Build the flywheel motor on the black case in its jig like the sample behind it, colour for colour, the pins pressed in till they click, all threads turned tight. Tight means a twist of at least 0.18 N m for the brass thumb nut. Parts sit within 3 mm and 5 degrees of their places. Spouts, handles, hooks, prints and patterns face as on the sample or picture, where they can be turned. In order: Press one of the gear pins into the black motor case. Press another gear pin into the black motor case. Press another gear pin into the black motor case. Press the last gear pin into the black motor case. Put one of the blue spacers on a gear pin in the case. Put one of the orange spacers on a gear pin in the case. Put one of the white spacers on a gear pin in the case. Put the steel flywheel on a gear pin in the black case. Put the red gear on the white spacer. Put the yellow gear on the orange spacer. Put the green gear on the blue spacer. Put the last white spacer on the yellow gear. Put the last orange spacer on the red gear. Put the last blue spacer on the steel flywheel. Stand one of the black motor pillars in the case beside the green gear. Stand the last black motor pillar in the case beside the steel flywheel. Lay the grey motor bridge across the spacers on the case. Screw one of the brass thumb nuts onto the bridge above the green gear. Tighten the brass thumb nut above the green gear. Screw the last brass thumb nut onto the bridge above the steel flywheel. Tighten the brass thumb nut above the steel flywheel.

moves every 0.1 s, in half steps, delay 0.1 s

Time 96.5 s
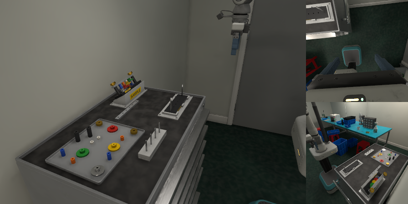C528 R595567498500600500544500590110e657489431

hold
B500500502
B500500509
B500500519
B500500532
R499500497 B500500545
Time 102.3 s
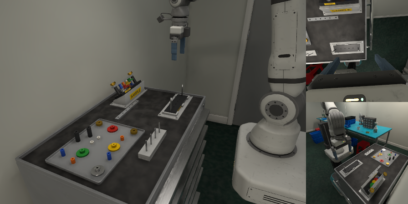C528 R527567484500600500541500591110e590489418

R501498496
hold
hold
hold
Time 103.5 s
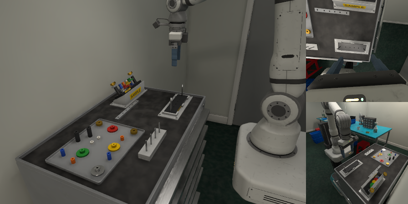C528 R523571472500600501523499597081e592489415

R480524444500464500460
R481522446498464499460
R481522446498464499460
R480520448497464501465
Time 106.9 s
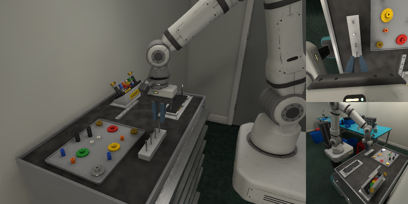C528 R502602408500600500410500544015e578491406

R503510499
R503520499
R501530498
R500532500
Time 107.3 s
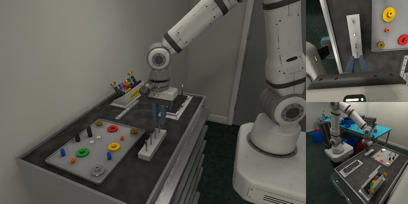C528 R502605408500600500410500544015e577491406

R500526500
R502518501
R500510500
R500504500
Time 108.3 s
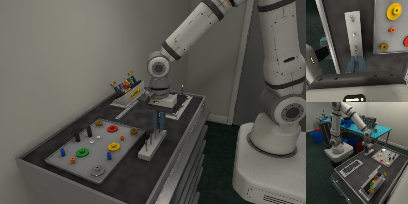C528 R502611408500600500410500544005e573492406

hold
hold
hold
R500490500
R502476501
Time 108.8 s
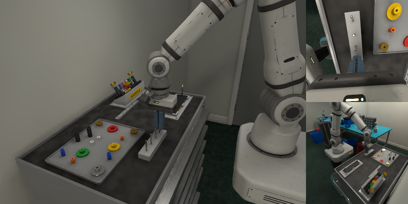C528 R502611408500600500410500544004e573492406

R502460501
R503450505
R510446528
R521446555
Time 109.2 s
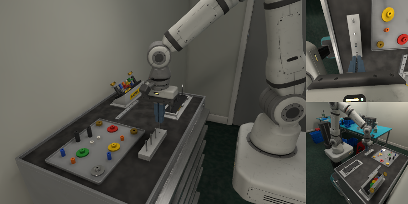C528 R503602409500600500410500544004e578491406

R532456579
R537466591
R538474595
R538476595
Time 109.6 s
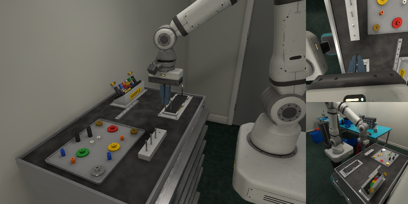C528 R510593426500600500410500544004e587489408

R539476596
R539476598
R537478597
R537480597
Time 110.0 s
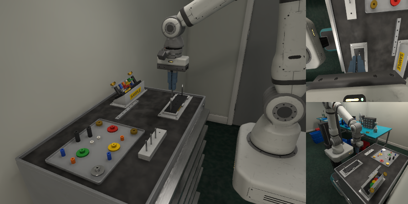C528 R518588446500600499410500544004e592488410

R537490597
R539506598
R534534588
R526560573
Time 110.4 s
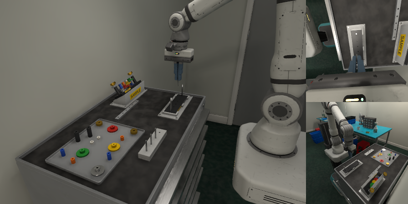C528 R526587466500600500410500544004e592488414

R516576549
R510578528
R505560510
R501538503
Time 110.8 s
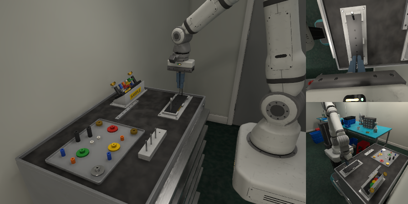C528 R530602475500600500410500544004e585491422

R500518500
hold
hold
hold
R501502498
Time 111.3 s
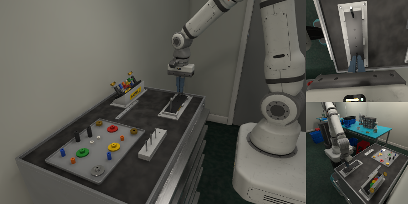C528 R530606475500600500410500544004e583491424

R499504497
R499506497
R501508498
R500510500
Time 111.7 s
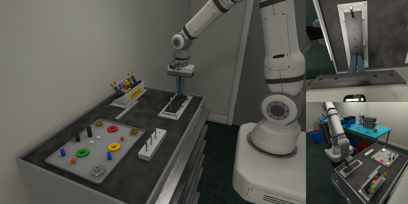C528 R529607475500600500410500544004e583491424

R500510500
R500512500
R500516500
R500518500
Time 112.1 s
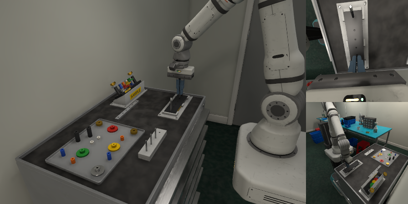C528 R529609475500600500410500544004e582492425

R500520500
hold
hold
R500506500500500500511
R500502500
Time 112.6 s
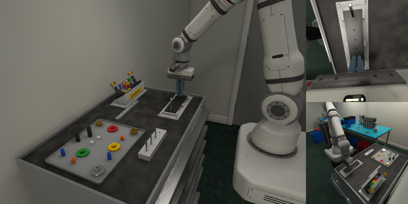C528 R529610475500600500410500544004e581492426

R500500500
hold
hold
hold
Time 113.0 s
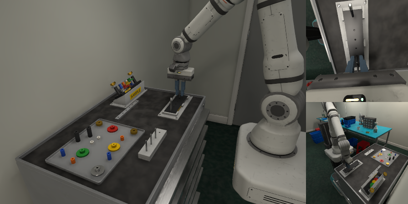C528 R529610475500600500410500544015e581492426

hold
R501486498
R499468496
R493444481
R486432464
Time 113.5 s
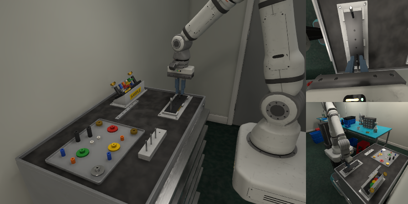C528 R529607474500600500410500544015e583491424

R477438440
R468458419
R464480407
R462496405
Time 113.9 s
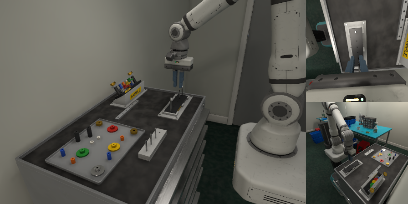C528 R524595463500600501410500544015e589489416

R461506404
R461510404
R461512404
R462512405
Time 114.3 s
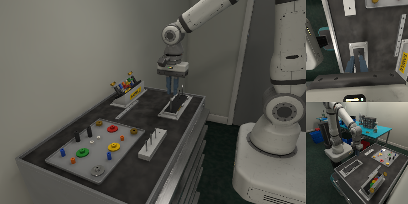C528 R516595443500600501410500544015e589489411

R461512404
R461514404
R461514404
R461514404
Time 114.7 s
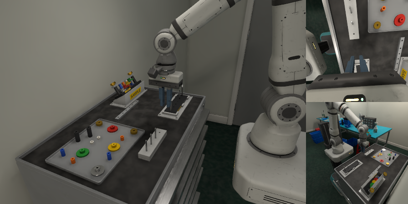C528 R508597422500600501410500544015e585489408

R464516412
R469518424
R479518447
R486516471
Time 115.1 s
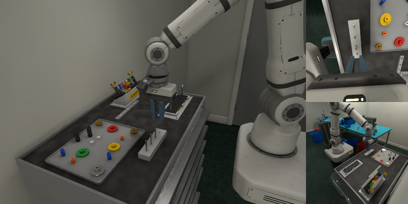C528 R500600404500600501410500544015e578491404

R493508487
hold
hold
hold
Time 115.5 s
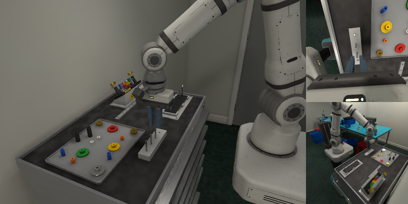C528 R499602400500600500410500544015e575492403

R500510500
R500520500
R500528500
R500532500
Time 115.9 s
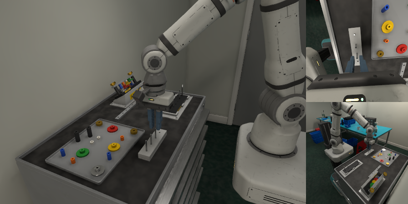C528 R498605400500600500410500544015e574492403

R502526501
R500518500
R500510500
hold
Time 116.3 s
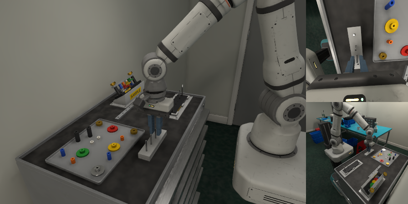C528 R499610400500600500410500544015e571493403

hold
R500500500500500500486
R500500500
hold
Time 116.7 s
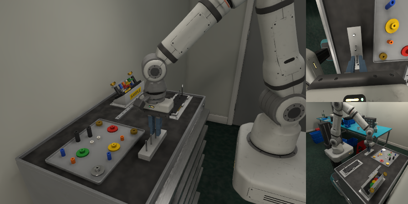C528 R499610400500600500410500544007e570493403

hold
hold
hold
R500488500
R502476501
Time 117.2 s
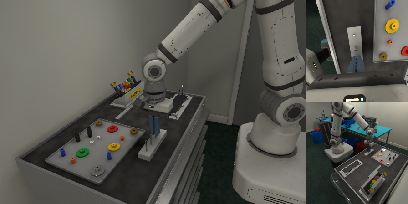C528 R499610400500600500410500544003e570493403

R502462501
R503452505
R511452526
R521460555
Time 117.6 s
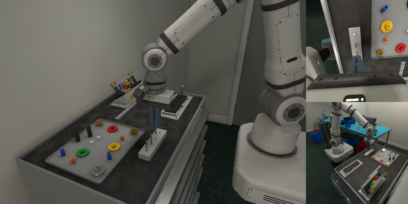C528 R499602401500600500410500544003e575492404

R530466578
R537472591500500500500
R539474596
R539472598
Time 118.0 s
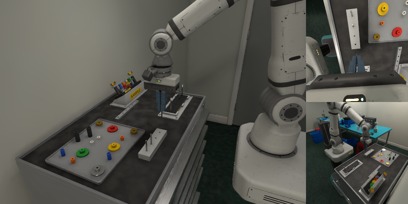C528 R506595418499600499410500544003e584489407

R538472600
R538474600
R539474598
R539476598
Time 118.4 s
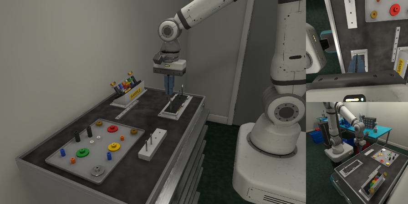C528 R514589438499600499410500544003e591488409

R540484600
R538496600
R535526590
R528554578
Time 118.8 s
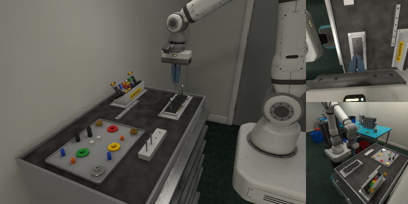C528 R523587459499600499410500544003e593488412

R519576554
R511580531
R505562512
R501540504
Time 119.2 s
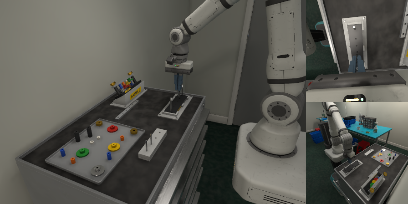C528 R526602468500600500410500544003e586490419

R500518500
hold
R500500500
hold
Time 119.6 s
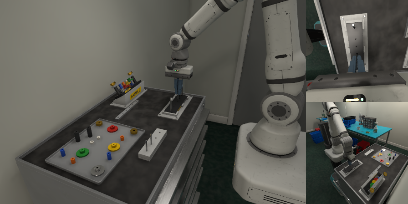C528 R526606468500600500410500544003e583491422

hold
hold
R501502498
R501506498
R500508500
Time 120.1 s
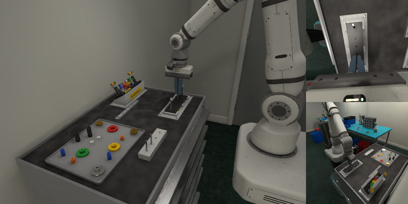C528 R526606469500600500410500544003e583491422

R500508500
R500510500
R500510500
R500514500
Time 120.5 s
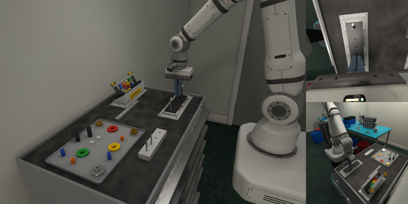C528 R526608468500600500410500544003e582491422

R500516500
R500518500
R500520500
R500516500
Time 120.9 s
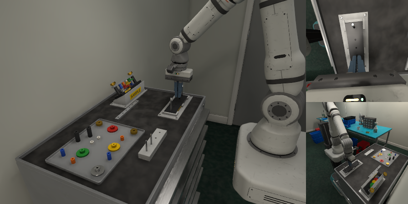C528 R526609468500600500410499544003e581491423

hold
hold
R500508500500500500512
R500502500
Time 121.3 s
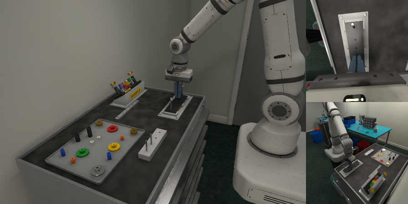C528 R526610468500600500410499544003e581492423

hold
hold
R500496500
hold
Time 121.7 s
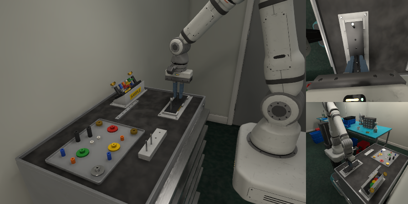C528 R526610468500600500410499544015e581492423

hold
hold
R501486498
R499468496
R493444481
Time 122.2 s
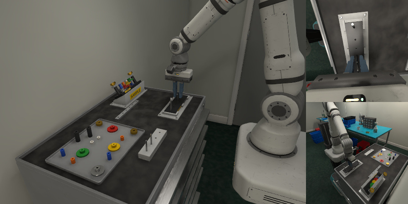C528 R526609468500600500410500544015e582491423

R485430462
R474438435
R467458417
R462482407
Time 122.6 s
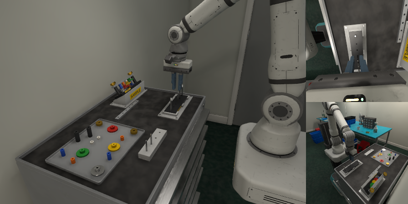C528 R523596460499600501410499544015e588489415

R461498402498500499500
R461508402
R461512402
R461512402
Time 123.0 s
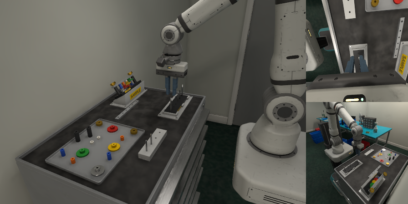C528 R515594440500600501410500544015e589489411

R461512402
R459514402
R459514402
R459514402
